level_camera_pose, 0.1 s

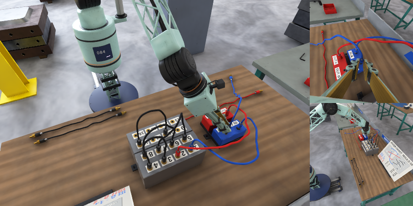R 257 595 421, 59 81 -7, -12 0 -99, 16. Base. Camera 721, -2 73 68, 100 3 0
R564649355559581493488500401016 B500500500

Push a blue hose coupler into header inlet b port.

R564651355560580493488500401000
